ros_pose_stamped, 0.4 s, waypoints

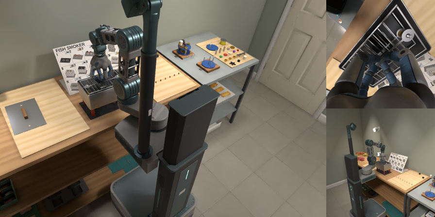R 457 74 201, 0 0 -100, 100 -7 0, 6, tips 0 -12 157, 25 0 156, 0 12 157, -24 0 156. Base. Camera -591 599 1063, 52 -52 -68, -64 -76 9
pose: {position: {x: 0.4571, y: 0.0741, z: 0.2010}, orientation: {x: -0.732, y: -0.681, z: 0.002, w: 0.002}}
gripper: {position: 0.0058}
thumb: {thumb_x: 0.0000, thumb_y: -0.0123, thumb_z: 0.1565}
index: {index_x: 0.0247, index_y: 0.0000, index_z: 0.1562}
middle: {middle_x: 0.0000, middle_y: 0.0125, middle_z: 0.1569}
ring: {ring_x: -0.0242, ring_y: 0.0000, ring_z: 0.1565}
base: {forward: 0.0000, left: 0.0000, turn_left: 0.000}

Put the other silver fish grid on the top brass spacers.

pose: {position: {x: 0.4571, y: 0.0743, z: 0.1807}, orientation: {x: -0.733, y: -0.681, z: 0.002, w: 0.002}}
gripper: {position: 0.0000}
thumb: {thumb_x: 0.0000, thumb_y: 0.0043, thumb_z: 0.1472}
index: {index_x: 0.0007, index_y: -0.0020, index_z: 0.1432}
middle: {middle_x: 0.0000, middle_y: -0.0135, middle_z: 0.1399}
ring: {ring_x: -0.0002, ring_y: -0.0020, ring_z: 0.1444}
